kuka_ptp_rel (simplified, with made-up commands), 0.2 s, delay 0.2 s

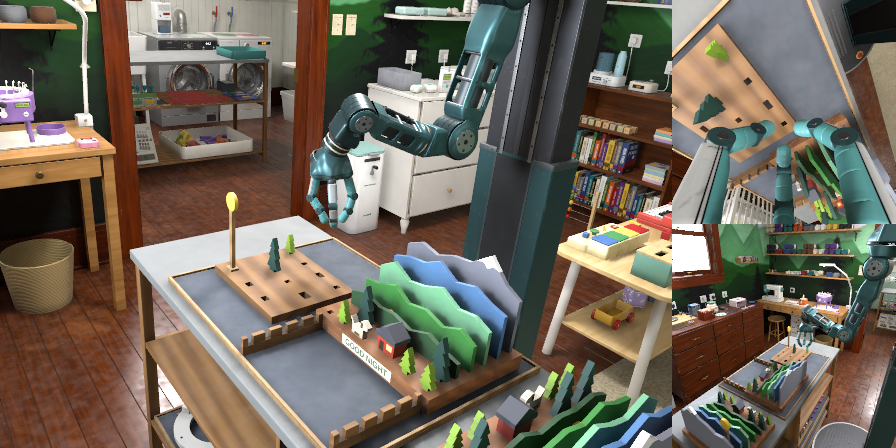R joints 8 8 104 -25 -91 -128, 438 -76 161, -3 14 -99, -43 89 14, 27, tips 0 -22 152, 19 11 152, -19 11 152. Torso joints 814. Base. Camera 1149 875 645, -56 -74 -39, -81 58 6

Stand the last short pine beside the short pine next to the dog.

PTP_REL {A1 5.48, A2 5.13, A3 -10.53, A4 0.02, A5 2.73, A6 3.83}
GRIP(28.0)
